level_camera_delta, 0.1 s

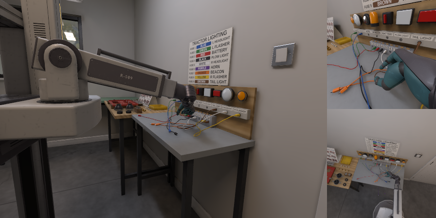R 108 189 979, -44 73 52, 73 -5 68, 10, tips 15 27 122, 15 68 123, 6 37 87, -9 32 78, -18 32 70. Base. Camera 1074, 0 17 99, 100 -2 0

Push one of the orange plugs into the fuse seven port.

R479507512501480498501t500500500i500500500m500500500r500500500l500500500 B500500500
